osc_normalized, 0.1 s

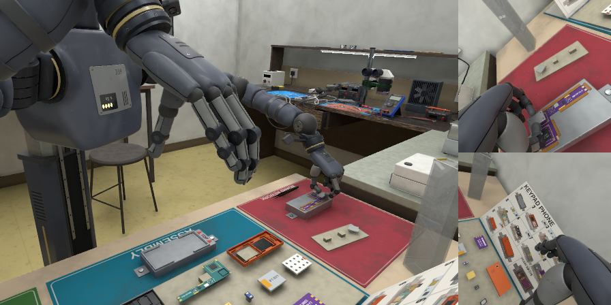R 518 -322 1115, 0 0 -100, 100 0 0, 96, tips 15 -12 123, 21 106 124, 4 106 125, -13 107 122, -28 104 102. L 655 247 816, 2 -1 -100, -86 51 -3, 5, tips 18 -32 107, 18 -60 108, 7 -45 65, -10 -42 57, -22 -41 52. Base. Camera 661 -616 1242, -32 88 -35, 93 36 4

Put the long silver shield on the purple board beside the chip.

[0.000, 0.000, 0.000, 0.000, 0.000, 0.000, -1.00, 0.000, 0.000, 0.000, 0.000, 0.000, 0.000, 0.000, 0.000, 0.000, 0.000, 0.000, 0.000, 0.000, 0.000, 0.000, -0.003, 0.001, -0.005, 0.000, 0.000, 0.000, 1.00, 0.000, 0.000, 0.000, 0.000, 0.000, 0.000, 0.000, 0.000, 0.000, 0.000, 0.000, 0.000, 0.000, 0.000, 0.000, 0.000, 0.000, 0.000]
